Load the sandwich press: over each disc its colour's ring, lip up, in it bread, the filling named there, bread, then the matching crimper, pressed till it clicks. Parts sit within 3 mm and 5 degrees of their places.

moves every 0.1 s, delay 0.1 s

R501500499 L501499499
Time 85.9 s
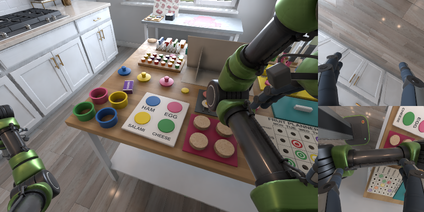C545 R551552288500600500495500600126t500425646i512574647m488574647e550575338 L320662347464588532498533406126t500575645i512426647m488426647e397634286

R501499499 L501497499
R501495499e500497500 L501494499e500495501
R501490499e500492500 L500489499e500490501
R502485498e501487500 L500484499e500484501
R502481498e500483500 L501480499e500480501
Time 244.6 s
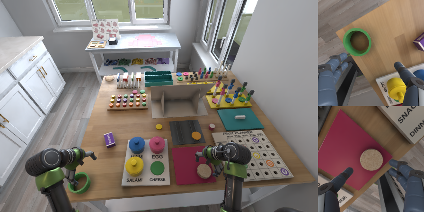C545 R557685329500600500576500435082t500450645i512549646m488549646e549659239 L407675319500600500545500590108t500563645i512438647m488438647e441659240

L469516483500496501500
L483516490
L493511496
L498505498
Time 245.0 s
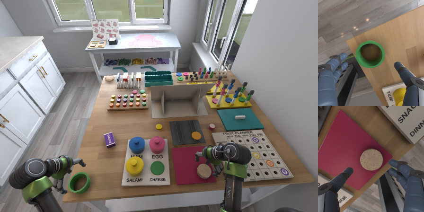C545 R557685329500600500576500435082t500450645i512549646m488549646e550659239 L396681314500600500541500591108t500563645i512438647m488438647e442659239

hold
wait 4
L501499499
hold
hold
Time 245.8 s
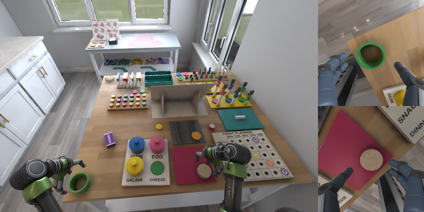C545 R557685329500600500576500435082t500450645i512549646m488549646e550659239 L396682313500600500541500591108t500563645i512438647m488438647e442659238

hold
L501504499
L501509498
L501517497500499499500
L501522497
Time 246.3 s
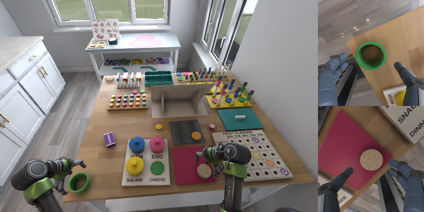C545 R557685329500600500576500435082t500450645i512549646m488549646e550659239 L396684313500600500541500591108t500563645i512438647m488438647e443659238

L500524498
L500523499
L500519499
L501514499
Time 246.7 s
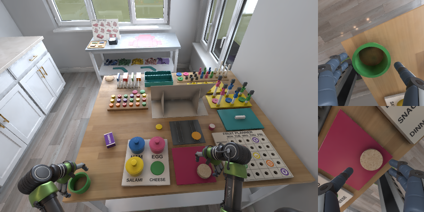C545 R557685329500600500576500435082t500450645i512549646m488549646e550659239 L396692313501600500540500592108t500563645i512438647m488438647e445659236

L500507499
hold
L500500499
Lt500495500i500503500m500503500
Lt500488500i500511500m500511500
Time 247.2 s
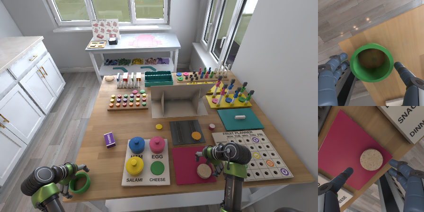C545 R557685329500600500576500435082t500450645i512549646m488549646e550659239 L396695313500600500540500592108t500563645i512438647m488438647e445659235

Lt500492500i500506500m500506500
Lt500496501
Lt500491500i500506500m500506500
Lt500487500i500510500m500510500
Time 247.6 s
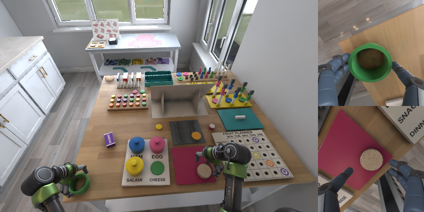C545 R557685329500600500576500435082t500450645i512549646m488549646e550659239 L396695313500600500540500592092t500554645i512445647m488446647e445659235

hold
Lt500488500i500510500m500511500
Lt500490500i500509500m500510500
Lt500491500i500507500m500508500
Lt500493500i500505500m500506500
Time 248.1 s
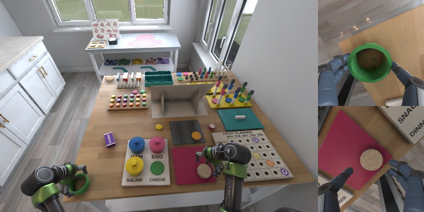C545 R557685329500600500576500435082t500450645i512549646m488549646e550659239 L396695313500600500540500592085t500551645i512449647m488448646e446659235

Lt500495500i500503500m500504500
L500498499t500497500i500502500m500503500
L500494499t500497500
L501486499
L506475501500501500500
L514465502500502500500
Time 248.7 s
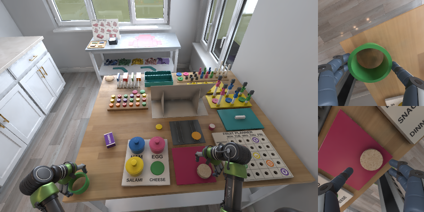C545 R557685329501600500576500435082t500450645i512549646m488549646e550659239 L397692313500600500540500592087t500552645i512448646m488447646e445659235

L527462505500504500500
L539465507500506500500
L548472509500508499500
L554477510500509499500
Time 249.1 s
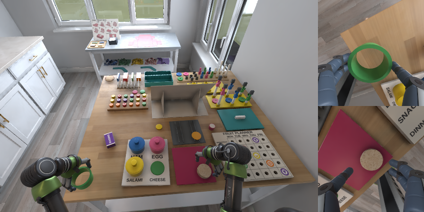C545 R557685329501600500576500435082t500450645i512549646m488549646e550659239 L407680315500600500545500589087t500552645i512448646m488447646e444659235

L557480511500509499500
L558482512500509499500
L559483512500509499500
L559484512501509499500
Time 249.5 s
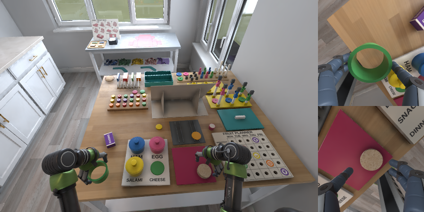C545 R557685329501600500576500435082t500450645i512549646m488549646e549659239 L427672319500600500555500584087t500552645i512448646m488447646e443659234

L560485512501509499500
L560487512501509499500
L560490512500509499500
L561493512500509499500
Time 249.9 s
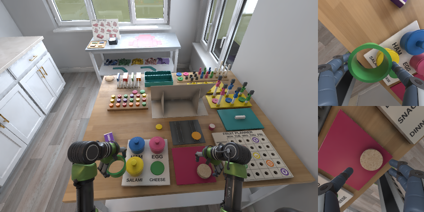C545 R557685329501600500576500435082t500450645i512549646m488549646e549659239 L449667324500600501564499577087t500552645i512448646m488447646e441659238

L561496512500509499500
L561498512501509499500
L560502512501509499500
L558506512501509499500
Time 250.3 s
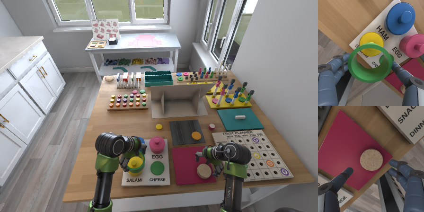C545 R557685329501600500576500435082t500450645i512549646m488549646e549659239 L471666329500600501572499569087t500552645i512448646m488447646e442659246

L553514511500509499500
L546523509500508499500
L534532507500505499500
L523536504501503499500
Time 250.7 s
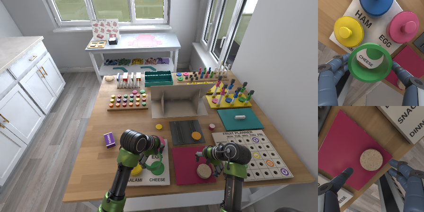C545 R557685329500600500576500435082t500450645i512549646m488549646e549659238 L490672333501600500579499561087t500552645i512448646m488447646e446658252

L512532502501502499500
L505523500
L500513499
hold
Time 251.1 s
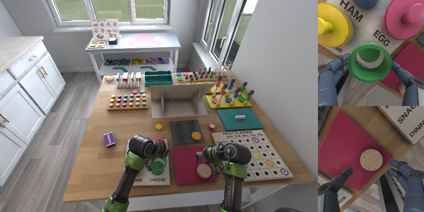C545 R557685329500600500576500435082t500450645i512549646m488549646e549659239 L495683334501600501581499559087t500552645i512448646m488447646e446659251

hold
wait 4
L499499499t500497501i500502501
hold
hold
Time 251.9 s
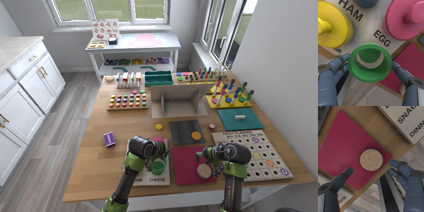C545 R557685329500600500576500435082t500450645i512549646m488549646e549659239 L495684334501600501581498559087t500552645i512448646m488447646e445659250

Lt500493500i500505500m500505501
Lt500489500i500508500m500508501
Lt500487500i500509500m500510501
L499502499
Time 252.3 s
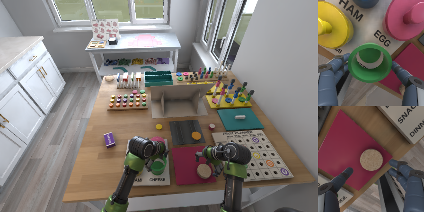C545 R557685329500600500576500435082t500450645i512549646m488549646e549659239 L494684334501600501581498559086t500551646i512448647m488448646e445659250

L499507499501500500500t500490500i500507500m500509500
L499513499502500501500t500492500i500505500m500507500
L499517498t500493500i500504500m500506500
L499518498502500501500t500494500m500505500
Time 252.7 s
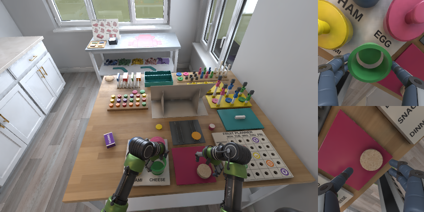C545 R557685329500600500576500435082t500450645i512549646m488549646e549659239 L494686334501600502581498559085t500551646i512449647m488448646e445659249

L500515498t500495500i500503500m500504500
L500510499t500496500
Lt500497500i500502500
Lt500498500i500501500m500502500
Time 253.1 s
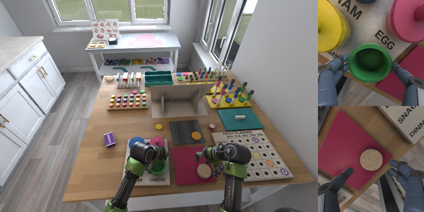C545 R557685329500600500576500435082t500450645i512549646m488549646e549659239 L494692334500600503581498559086t500551645i512448646m488448646e444659246

Lt500499500i500501500m500499500
Lt500501500i500499500m500498500
Lt500503500i500497500m500497500
Lt500504500i500496500m500496500
Lt500508500i500492500m500493500
Li500494500m500495500
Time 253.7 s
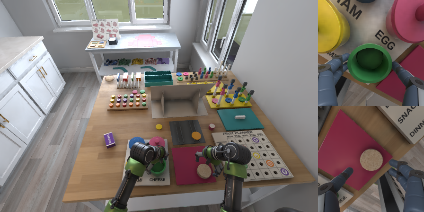C545 R557685329500600500576500435082t500450645i512549646m488549646e549659239 L494692334500600504581498559094t500555645i512445646m488444646e444659246

Li500497500
hold
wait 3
R500505499 L500494499t500499500m500501500
R501512499 L499487499
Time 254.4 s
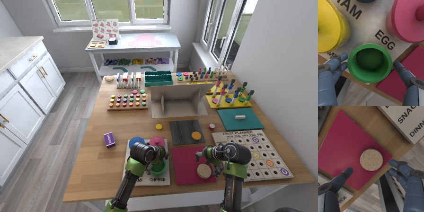C545 R557685329500600500576500435082t500450645i512549646m488549646e549659239 L494692334500600503581498559104t500561645i512440646m488440646e444659246

R502521499 L495475499500499500500
R502526500500501500500 L488466500500498500500
R501525500 L474465500500495500500
R500520499t500505500i500495500m500495500 L460471501499493500500
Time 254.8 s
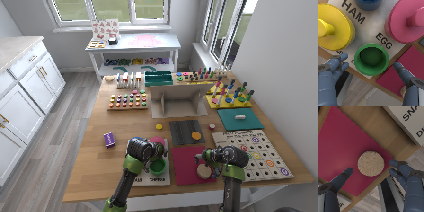C545 R558693329500600500576500435082t500450645i512549646m488549646e549659237 L492683334500600504580498560103t500560645i512440646m488441646e444659248

R499511499500500500500t500513500i500488500m500488500 L449480500499491500500
Ri500488500m500488500 L443487501499491500500
R499500499t500512500i500488500m500488500 L440492501499490500500
Rt500501500i500499500m500499500 L439495501499490500500
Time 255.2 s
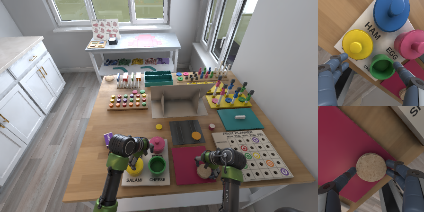C545 R558697329500600500576500435066t500458645i512541647m488541647e549659236 L473676334501600503573498569103t500560645i512440646m488441646e442659246

Rt500505500i500498500m500497500 L439496501499489501500
L439496501500489501500
Rt500506500i500497500m500496500 L439496501500489501500
Ri500496500m500495500 L439496500499489500500
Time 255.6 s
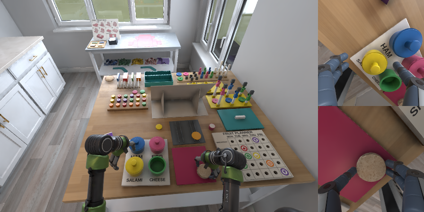C545 R558697329500600500576500435064t500459646i512540647m488541647e549659236 L451675335501600502563498578103t500560645i512440646m488441646e441659244

L439496500499489500500
Rt500505499 L439496501499490501500
L439496501499490501500
L440496501499490501500
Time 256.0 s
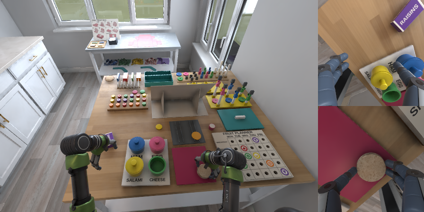C545 R558697329500600500576500435063t500460646i512540647m488540647e549659236 L429673336501600501552499586103t500560645i512440646m488441646e439659247

L444496501500490501500
L450497500500491501500
L462497500500493501500
L475498499
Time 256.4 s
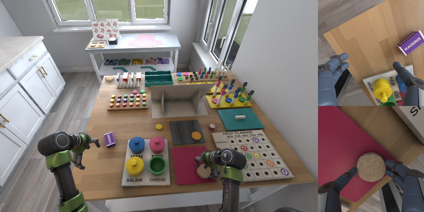C545 R558697329500600500576500435062t500461645i512539647m488540647e549659236 L409672336501600500541499591103t500560645i512440646m488441646e435658252

Rt500505499i500495499m500495499 L488498499500498501500
L496499499
hold
hold
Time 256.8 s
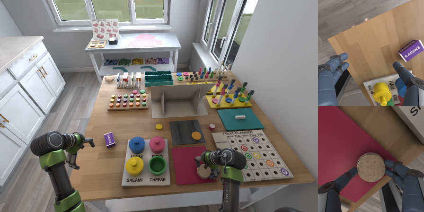C545 R558697329500600500576500435060t500461645i512538646m488539646e549659236 L404672336500600500538500592103t500560645i512440646m488441646e433658254

hold
hold
L501500499
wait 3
R500493499
R499485500
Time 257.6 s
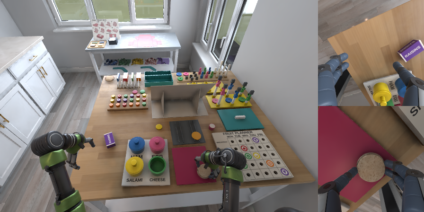C545 R558697329500600500576500435059t500462645i512538646m488538646e549659236 L405672336500600500538500592103t500560645i512440646m488441646e433658254

R491474500500498500500 L501499499
R481466500500495500500t500505500i500496500m500495500
R466467501500491500500
R453474503500489501500
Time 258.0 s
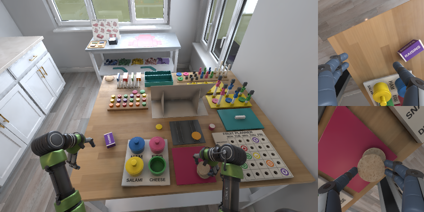C545 R553688329501600500578500437059t500462645i512538646m488538646e549659237 L405672336500600500538500592103t500560645i512440646m488441646e433658254

R443483503500487501500 L500500499
R438489503500485501500
R436492503500484501500
R435494504500484501500
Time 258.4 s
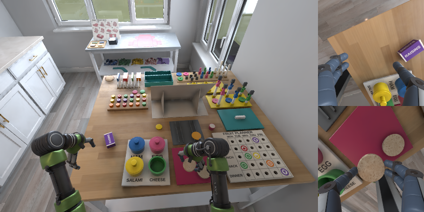C545 R533682331501600500587499452058t500462645i512537646m488538646e551659242 L405672336500600500538500592103t500560645i512440646m488441646e433658254

R435494504500485501500
R435495503500485501500
R439495503500486501500
R445496503500487501500
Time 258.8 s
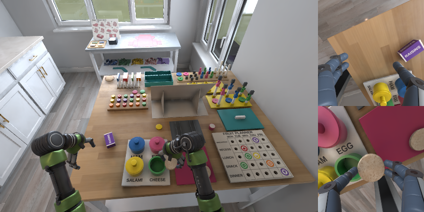C545 R509680332501600500595499469058t500462645i512537646m488537646e550659250 L405672336500600500538500592103t500560645i512440646m488441646e433658253

R458496502500490501500
R472497501500493501500
R486498500
hold
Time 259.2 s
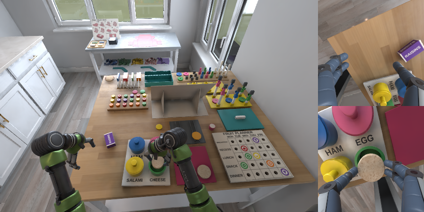C545 R495678333501600500598499481058t500462645i512537646m488537646e545658258 L405672336500600500538500592103t500560645i512440646m488441646e434658253

hold
R501500499501500501500
hold
hold
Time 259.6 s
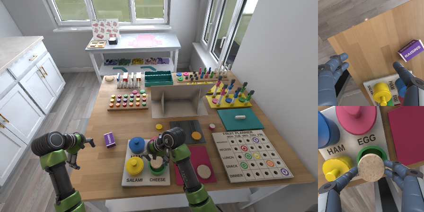C545 R494678333500600500598500481057t500462645i512537646m488537646e545658258 L405672336500600500538500592103t500560645i512440646m488441646e434658253

R502504500
R502509500
R503515500
R502518500
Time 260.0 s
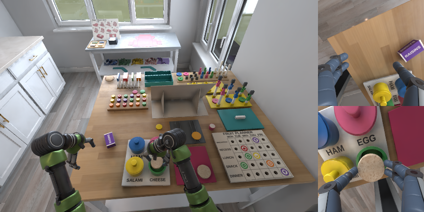C545 R494681333500600500598500481057t500462645i512537646m488537646e545658258 L405672336500600500538500592103t500560645i512440646m488441646e434658253

R502516500
R501512500
R501507499
Rt500503500i500498500m500497500
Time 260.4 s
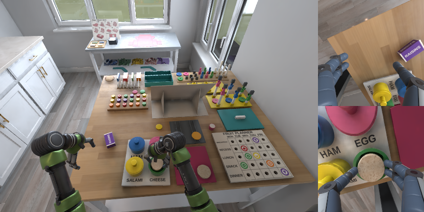C545 R495686334500600500598501481057t500463645i512537646m488537646e546658256 L405672336500600500538500592103t500560645i512440646m488441646e434658253

Rt500501500i500499500m500499500
Rt500499500i500501500m500501500
Rt500498500i500502500m500502500
Rt500497500i500504500m500504500
Rt500496500i500505500m500505500
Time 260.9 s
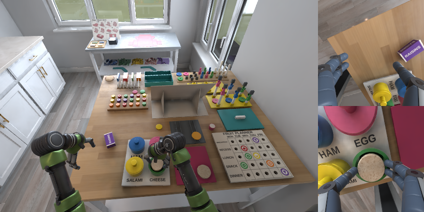C545 R495687334500600500598501481061t500461645i512538646m488539647e546659255 L405672336500600500538500592103t500560645i512440646m488441646e434658253

Rt500488500i500512500m500511500
Rt500486500i500513500m500513500
hold
hold
